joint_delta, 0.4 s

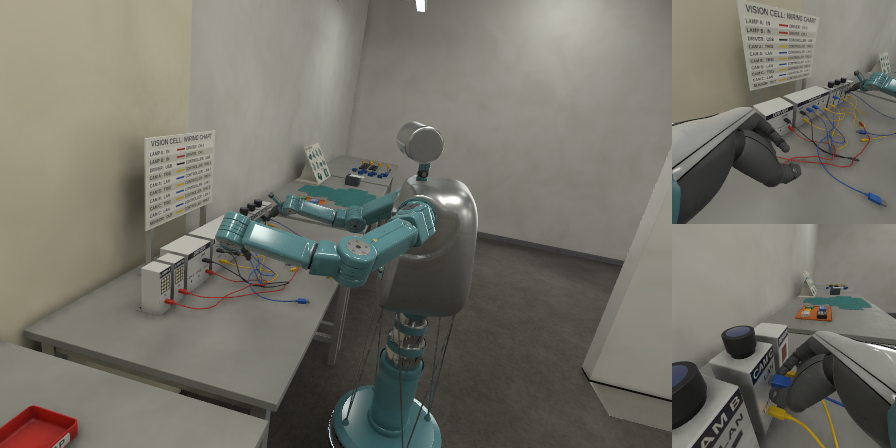R joints 55 9 -26 60 -27 -77 122, 721 -315 98, 69 -4 -72, 0 -100 6, 10, tips 13 30 123, 16 65 125, 6 44 66. L joints 71 68 -51 66 125 -78 -13, 517 402 232, -23 -63 -74, -94 34 0, 12, tips 15 -28 125, 15 -66 125, 6 -44 74. Torso joints 297. Base. Camera 98 1359 694, 17 -94 -31, -96 -22 14

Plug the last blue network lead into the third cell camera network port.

R466515521578527460470502t501498501i499500500m500498506 L500500500500500500500499t500500500i500500500m500500499
